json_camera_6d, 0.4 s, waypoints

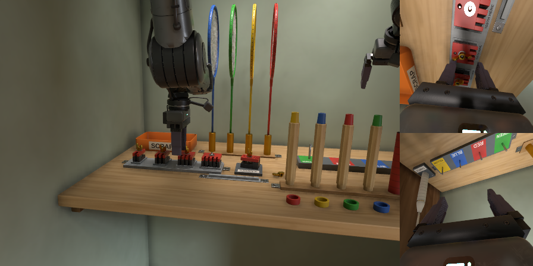R 498 -134 823, 18 68 71, -94 -10 33, 94. L -63 48 938, -1 97 22, -19 22 -96, 46. Base. Camera 318, 1 -97 -22
{"right": {"position": [0.498, -0.134, 0.823], "rotation": [-0.293, 0.729, -0.619, -0.940, -0.100, 0.326], "gripper": 0.094}, "left": {"position": [-0.063, 0.048, 0.938], "rotation": [0.982, 0.052, -0.183, -0.190, 0.217, -0.958], "gripper": 0.046}, "base": [0.000, 0.000, 0.000]}

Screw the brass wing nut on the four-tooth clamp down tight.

{"right": {"position": [0.498, -0.133, 0.823], "rotation": [-0.292, 0.729, -0.619, -0.940, -0.100, 0.326], "gripper": 0.094}, "left": {"position": [-0.020, 0.050, 0.930], "rotation": [0.982, 0.053, -0.182, -0.189, 0.219, -0.957], "gripper": 0.046}, "base": [0.000, 0.000, 0.000]}
